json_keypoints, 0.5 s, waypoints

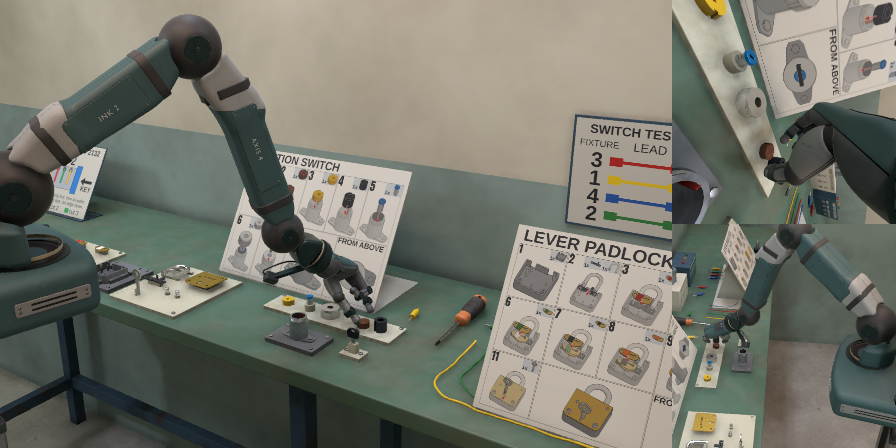R 603 -192 39, 17 -52 -84, 95 31 0, 25, tips 15 19 125, 15 74 126, 6 43 74. Camera -310 -1100 650, 65 69 -32, 73 -68 -1
{"arm": {"points": [582.9, -129.1, 139.5, 581.8, -198.6, 39.1, 624.7, -184.6, 39.1], "thumb": [14.8, 18.7, 124.7], "index": [15.0, 74.3, 125.7], "middle": [6.0, 43.4, 74.4]}}

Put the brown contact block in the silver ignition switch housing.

{"arm": {"points": [582.9, -129.2, 125.3, 588.7, -196.4, 24.8, 617.9, -186.9, 24.8], "thumb": [15.4, 26.4, 123.6], "index": [15.7, 67.5, 124.7], "middle": [6.0, 43.4, 74.5]}}
